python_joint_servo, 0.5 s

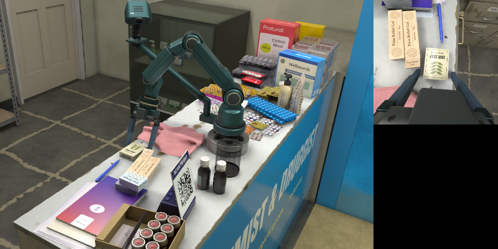R joints 60 34 107 40 33 -92, 201 -245 918, 41 0 -91, -1 -100 0, 80. Camera 1157 482 1627, -77 -44 -46, -51 86 4
arm.servo_j([1.045, 0.588, 1.868, 0.697, 0.581, -1.609])
arm.gripper.move(0.080)

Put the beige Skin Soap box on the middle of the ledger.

arm.gripper.move(0.057)
